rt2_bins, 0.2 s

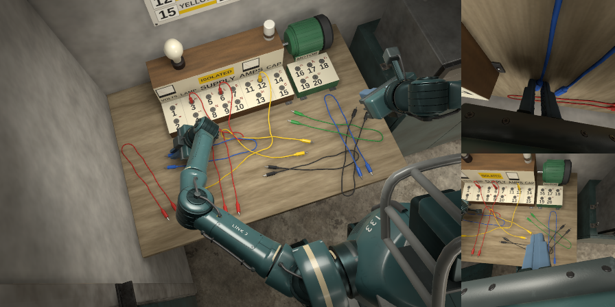R 400 -42 1260, 53 8 -84, 26 -96 7, 0. L 563 474 876, 10 63 -77, -99 16 0, 11. Base. Camera 80 329 2051, 34 -3 -94, -30 -95 -8

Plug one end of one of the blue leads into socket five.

0 128 128 128 128 128 128 255 129 123 146 127 125 128 255 128 128 128
